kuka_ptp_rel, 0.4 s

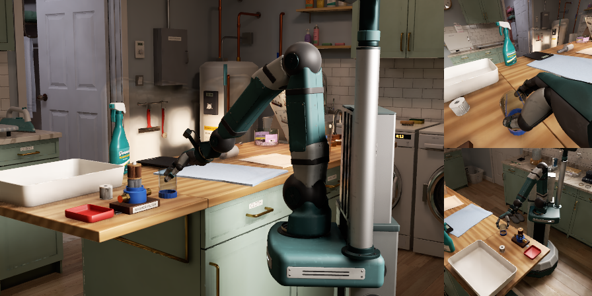R joints 39 -4 139 -14 61, 462 -274 66, 74 9 -67, 12 -99 0, 50, tips 15 14 124, 21 79 125, 4 79 125. Torso joints 479. Base. Camera 187 1520 425, 6 -99 -15, -100 -6 0

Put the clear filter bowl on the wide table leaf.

PTP_REL {A1 0.00, A2 -0.05, A3 0.02, A4 0.01, A5 0.00}
GRIP(63.4)
SET_thumb({thumb_x -1.4, thumb_y -44.0, thumb_z 9.2})
SET_index({index_x 1.3, index_y 30.5, index_z 5.1})
SET_middle({middle_x -0.2, middle_y 21.4, middle_z 3.2})
